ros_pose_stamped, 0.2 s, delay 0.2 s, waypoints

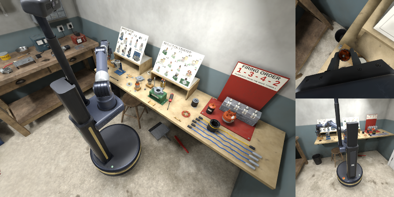R 554 595 927, 26 32 -91, 77 -64 0, 35. Base. Camera -295 -733 1771, 53 44 -73, 64 -77 0
pose: {position: {x: 0.5545, y: 0.5952, z: 0.9272}, orientation: {x: -0.885, y: -0.417, z: -0.188, w: 0.091}}
gripper: {position: 0.0351}
base: {forward: 0.0000, left: 0.0000, turn_left: 0.000}

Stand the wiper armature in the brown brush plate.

pose: {position: {x: 0.5544, y: 0.5956, z: 0.9320}, orientation: {x: -0.886, y: -0.414, z: -0.187, w: 0.088}}
gripper: {position: 0.0000}
base: {forward: -0.0004, left: 0.0004, turn_left: 0.001}
